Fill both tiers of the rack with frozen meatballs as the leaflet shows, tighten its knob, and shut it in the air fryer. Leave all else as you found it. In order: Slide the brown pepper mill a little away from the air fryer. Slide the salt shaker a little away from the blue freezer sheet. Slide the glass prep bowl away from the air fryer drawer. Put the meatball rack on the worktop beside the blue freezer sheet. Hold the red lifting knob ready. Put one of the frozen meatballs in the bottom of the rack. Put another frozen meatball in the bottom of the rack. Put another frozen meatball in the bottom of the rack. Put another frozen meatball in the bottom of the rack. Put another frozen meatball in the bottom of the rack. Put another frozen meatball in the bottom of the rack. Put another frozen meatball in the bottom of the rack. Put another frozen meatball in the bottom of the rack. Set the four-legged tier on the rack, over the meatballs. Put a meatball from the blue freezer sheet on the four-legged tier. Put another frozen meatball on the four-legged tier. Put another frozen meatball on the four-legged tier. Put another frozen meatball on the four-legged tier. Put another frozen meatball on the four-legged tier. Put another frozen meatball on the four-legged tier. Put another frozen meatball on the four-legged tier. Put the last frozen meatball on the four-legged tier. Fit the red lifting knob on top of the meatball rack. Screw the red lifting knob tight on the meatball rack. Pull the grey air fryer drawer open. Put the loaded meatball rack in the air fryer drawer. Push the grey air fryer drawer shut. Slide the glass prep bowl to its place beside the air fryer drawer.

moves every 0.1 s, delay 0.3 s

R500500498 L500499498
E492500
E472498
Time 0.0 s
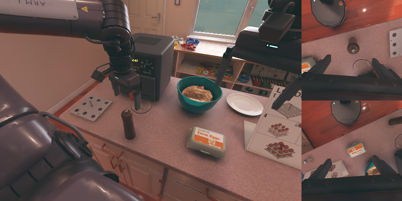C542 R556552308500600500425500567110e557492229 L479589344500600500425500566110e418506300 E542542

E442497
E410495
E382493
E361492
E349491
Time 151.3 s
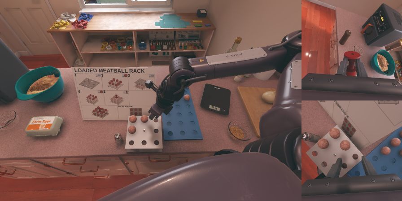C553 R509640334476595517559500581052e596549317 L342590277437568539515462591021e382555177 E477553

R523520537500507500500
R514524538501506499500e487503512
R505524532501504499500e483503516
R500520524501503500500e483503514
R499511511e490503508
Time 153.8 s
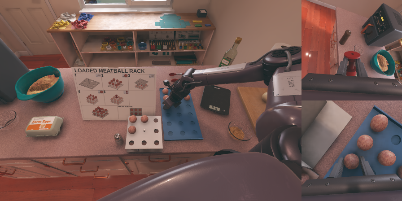C553 R527671365480596522574500567039e593560318 L342590277437567539515462591021e382555177 E477553

R501473498
R503463491
R504460481
R506464469
R505472460500499500500
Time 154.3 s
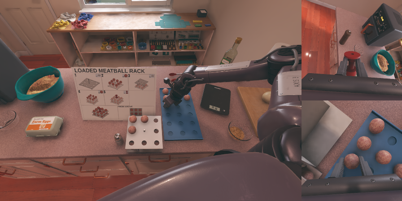C553 R528666364480595522574500568038e595557316 L342590277437568539515462591021e382555177 E477553

R495478457e512493491
R483483458
R470489466
R462495474499499500500
R463500481
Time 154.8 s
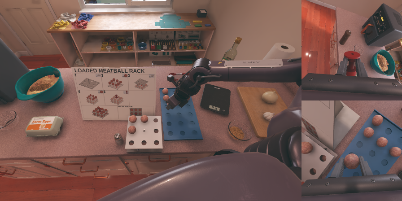C553 R528648348479595522573500568038e606552308 L342590277437567539515462591021e382555178 E477553

R470501488
R484501493
hold
R502499499
hold
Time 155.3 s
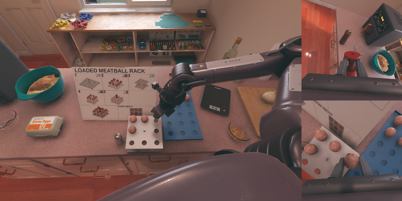C553 R511645335480596521573500569038e594551318 L342590277437568539515462591021e382555177 E477553

R501501500
R501507500
R501514500
R502517499
R502518499501500500500e494504504
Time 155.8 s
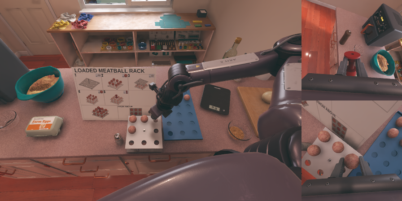C553 R509646334479595521573500569038e592552319 L342590277437567539515462591021e382555177 E477553

R503518500
R502515500500500500514
R501509499
R501502499
hold
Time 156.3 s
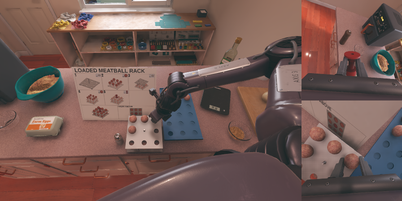C553 R509655335480595522573500569038e591554320 L342590277437568539515462591021e382555177 E477553

hold
hold
R501497499
R501485500
R502471501
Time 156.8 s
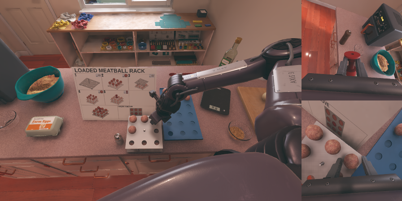C553 R509657334480596522573500569052e590555320 L342590277437568539515462591021e382555177 E477553

R509464510500504500500
R518464520500509500500
R525473531500514500500
R531484539500517500500
R533496542500518500500e508498494
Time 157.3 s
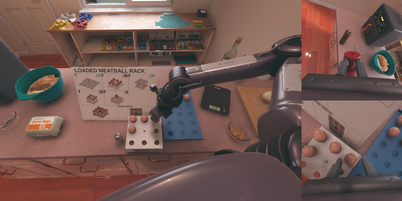C553 R511647336480595522574500567052e594552318 L342590277437568539515462591021e382555177 E477553

R534506542500519500500e503499498
R533512542500519500500
R532517540501517500500
R530523537501516500500
R528528534500515499500
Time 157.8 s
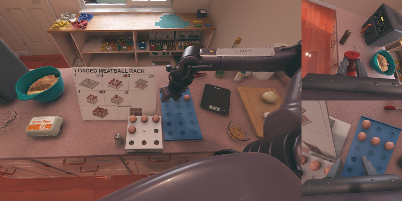C553 R526640357488596527592500540052e600549313 L342590277437567539515462591021e382555177 E477553

R523527528500513499500
R517522521501510500500
R510512511501505500500
hold
hold
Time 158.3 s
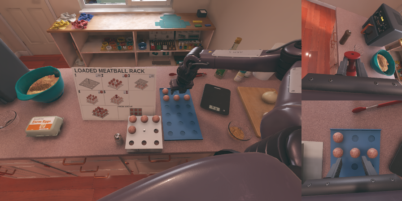C553 R542653377497596529599499511052e596554316 L342590277437567539515462591021e382555177 E477553

hold
hold
hold
R500509499500501501500
R500518499
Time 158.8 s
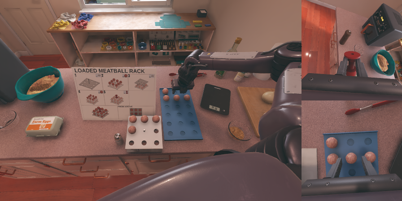C553 R544657380499595530600499507052e596555317 L342590277437567539515462591021e382555177 E477553

R499523499
R499524499e488508507
R500523498e489508506
R500519498e489508506
R500511498
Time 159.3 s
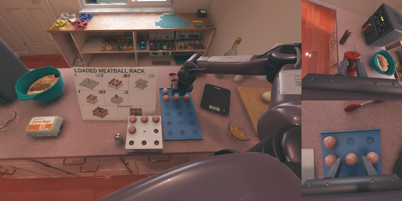C553 R544663381498596530600500506052e593558318 L342590277437567539515462591021e382555177 E477553

hold
R501499499
R501499499500500500482
hold
hold
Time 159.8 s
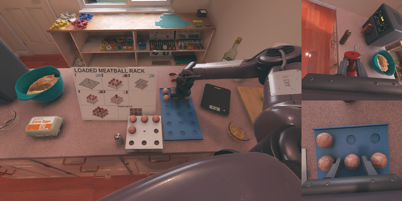C553 R543671380498595530600500506052e590560320 L342590277437568539515462591021e382555177 E477553

hold
hold
hold
hold
hold
R501497499
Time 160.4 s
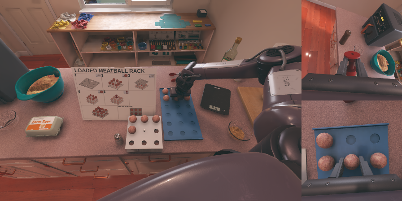C553 R543671380498596530600500506038e590560320 L342590277437567539515462591021e382555177 E477553

R501486499
R500473499
R497461495
R494455490
R488456483500499500500
R482459478
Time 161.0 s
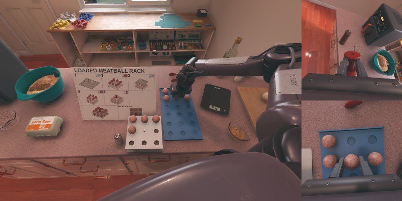C553 R543663380498595530600500506038e592557318 L342590277437568539515462591021e382555177 E477553

R480460476500499500500
R480460475
R479461474499499500500e496485502
R478463473499498500500
R477467470
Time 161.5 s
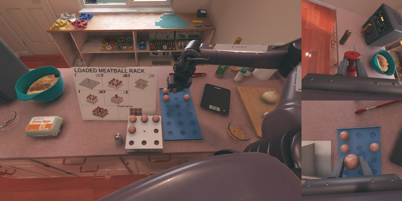C553 R535640370497595530600500508038e598551315 L342590277437567539515462591021e382555177 E477553

R474471468500499499500e483479509
R471480465500498500500e476470510
R470488463499498500500e472469510
R469495461499498500500e467475511
R468499460500498500500e462476511
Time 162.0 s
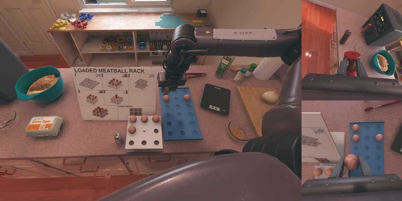C553 R521622354497595530599500510038e594542317 L342590277437567539515462591021e382555177 E477553

R469502461500498500500e459482511
R470506461499498500500e458492512
R471514462499498500500e454500512
R472521465500498501500e451505510
R474525467500498501500
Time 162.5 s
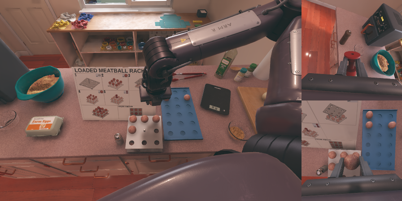C553 R504621333496595530599500514038e576528322 L342590277437568539515462591021e382555177 E477553

R476528469
R476531469500498500500
R477531470
R481526475500499501500
R486519481500499501500
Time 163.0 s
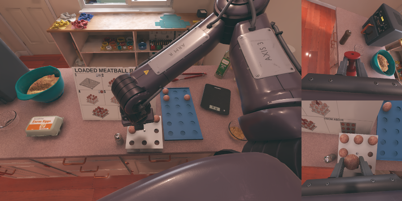C553 R488634315495595529599500517038e550531327 L343590277437568539515462591021e382555178 E477553

R493510489
R499503496
hold
hold
hold
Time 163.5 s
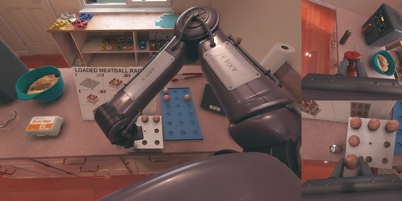C553 R480645304494595529598500519038e531541326 L343590277437568539515462591021e383555178 E477553

hold
R501507499
R502515499
R502519500
R502519500500499500500
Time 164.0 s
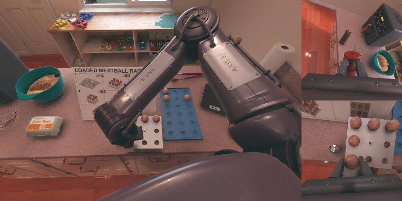C553 R480645304494595529598500519038e531541326 L343590277437568539515462591021e382555178 E477553

R502519500e494510499
R502517499500500500514
R502509499
R502502498
hold
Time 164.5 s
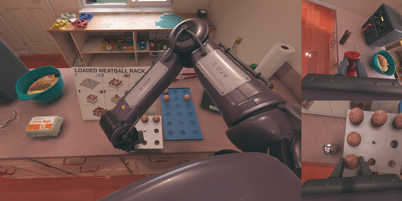C553 R480656305495595529598500519038e528547326 L343590277437568539515462591021e382555178 E477553

R501497499
R501486500
R503474501
R510467507
R518466515500501500500
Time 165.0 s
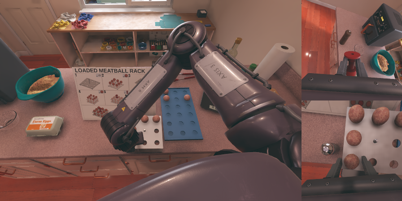C553 R480657304495596529598500519052e528549326 L343590277437568539515462591021e383555178 E477553

R528475524500503500500
R535486531500504500500e550486505
R538491534500503500500e552489501
R538492535500503500500e552492497
R538494534500504500500
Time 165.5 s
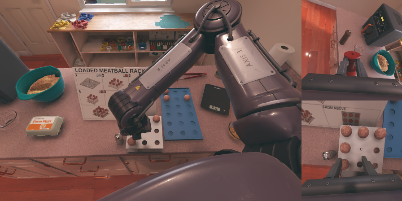C553 R489642313495595529599500517052e542538328 L343590278437568539515462591021e383555178 E477553

R538497533500504500500
R537500534500503500500e549509489
R538503535500503500500e546515487
R538505534500504500500e543518485
R538505534501504500500e537518484
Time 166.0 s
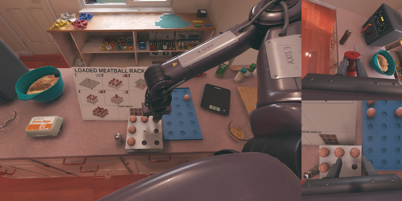C553 R509639332497596529599500510052e571535326 L342590277437568539515462591021e382555177 E477553

R538506534501503500500e531515484
R537506534501503500500e527514484
R537509533500504500500e521514486
R537512532500504500500
R536515532500503500500
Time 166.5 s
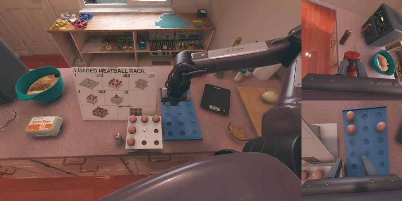C553 R529642352499596529600500504052e594544317 L342590277437567539515462591021e382555177 E477553

R535516532501503500500
R535517532501503500500
R534517531500503500500
R529515526500503500500
R522511519501502500500
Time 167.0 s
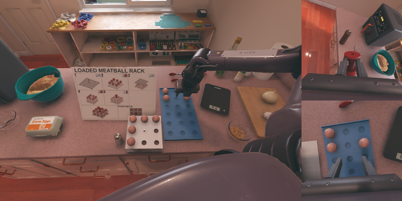C553 R549650370501596529600500497052e603549311 L342590277437567539515462591021e382555177 E477553

R512505510
R504501502
hold
hold
hold
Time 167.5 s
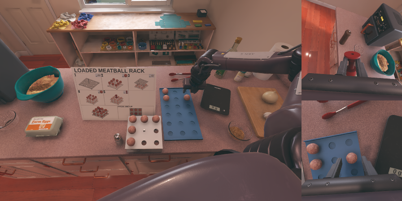C553 R560656381502596529600500494052e602552311 L342590277437567539515462591021e382555177 E477553

hold
R500508499
R500518499
R500523499
R499524499
R500523499500501500500
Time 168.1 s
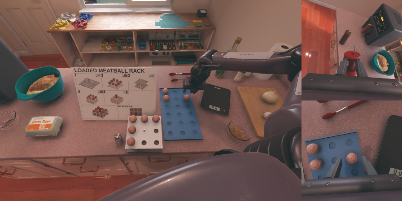C553 R560657381502595530600500494052e601552312 L342590277437567539515462591021e382555177 E477553

R500519498
R500511498
R501503499
hold
R501499499500500500482
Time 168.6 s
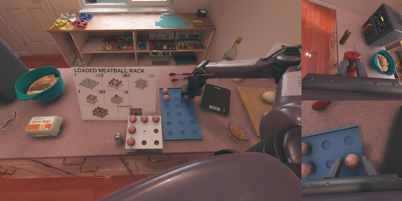C553 R560670381502596529600500493052e597557315 L342590277437568539515462591021e382555177 E477553

hold
hold
hold
hold
hold
R501497499
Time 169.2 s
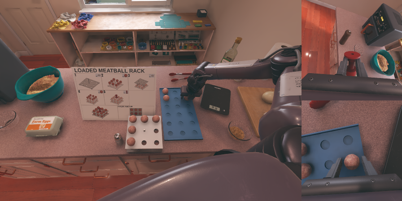C553 R560671381502596529600500493045e596557316 L342590277437567539515462591021e382555177 E477553

R501486499
R499473498
R493464491501497500500
R486462482500494500500
R479469473500492500500
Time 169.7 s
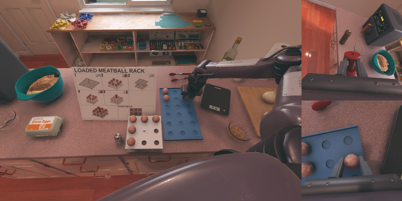C553 R560667381502596529600500493038e598556315 L342590277437568539515462591021e382555177 E477553

R472478466500490500500
R469484462499489500500
R468486462499489500500
R468488461500488500500
R469491460500488500500e495496506
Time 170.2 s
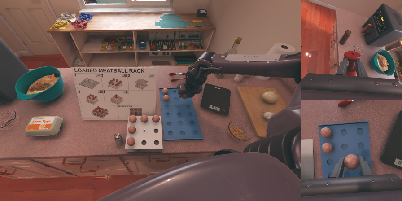C553 R549651368498595530600500507038e605552309 L342590277437567539515462591021e382555177 E477553

R469492460500488500500e491493507
R468492460500488500500
R468495460499488500500
R468497460499488500500
R467499459500488501500
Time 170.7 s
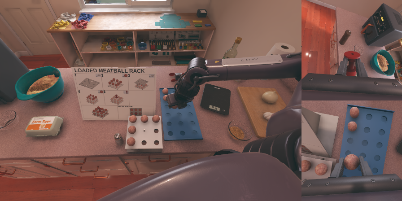C553 R531646346492595529596499530038e604550310 L342590277437567539515462591021e382555177 E477553

R469501461500488501500
R474502466500489500500
R480502473500492500500e473499515
R489501485
R498499495499499500500
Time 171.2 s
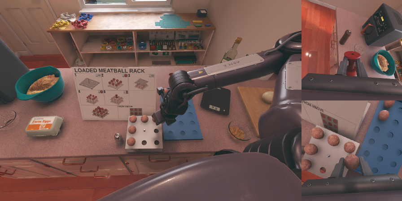C553 R513645325485595526586500551038e593550319 L342590277437568539515462591021e382555178 E477553

R502499499
hold
hold
hold
R501507500
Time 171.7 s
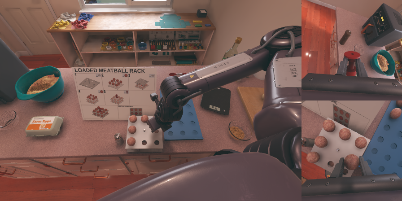C553 R509645319484596524583500555038e586549323 L342590277437568539515462591021e382555177 E477553

R501515500501499501500
R502519500
R502519500
R502518499
R502516499500500500514
